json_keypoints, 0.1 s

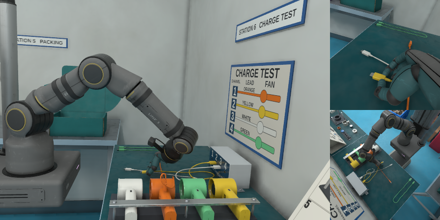R 420 27 19, -54 8 -84, 14 99 0, 3, tips 14 28 90, 15 48 92, 6 37 56. Base. Camera 345 -799 356, 15 98 -14, 99 -14 5
{"arm": {"points": [484.6, 17.7, 119.2, 418.3, 16.0, 18.5, 421.6, 38.4, 18.5], "thumb": [14.3, 27.5, 90.3], "index": [15.3, 48.4, 91.7], "middle": [5.7, 37.1, 55.9]}, "base": [0.0, 0.0, 0.000]}

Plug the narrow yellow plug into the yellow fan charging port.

{"arm": {"points": [484.7, 17.9, 119.4, 418.6, 17.4, 18.8, 421.5, 37.2, 18.7], "thumb": [14.5, 30.5, 89.2], "index": [15.6, 46.4, 90.9], "middle": [5.7, 37.1, 55.6]}}
